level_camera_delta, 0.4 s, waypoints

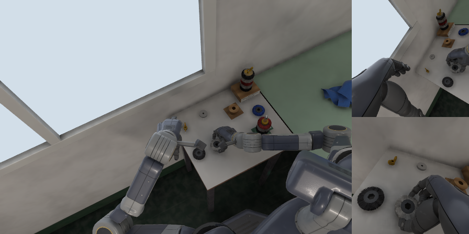R 51 1219 522, -36 93 -12, -31 0 95, 34, tips 15 13 124, 15 80 126, 7 43 68, -9 40 60, -21 39 55. L -94 908 407, 0 100 0, -7 0 -100, 96, tips 15 12 123, 21 -106 124, 4 -106 125, -13 -107 122, -28 -104 102. Base. Camera 1247, -10 87 48, 99 11 0

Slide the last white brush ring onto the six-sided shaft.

R521416506500508500486t501515498i501485498m500500496r500501497l500501497 L500500500 B500500500
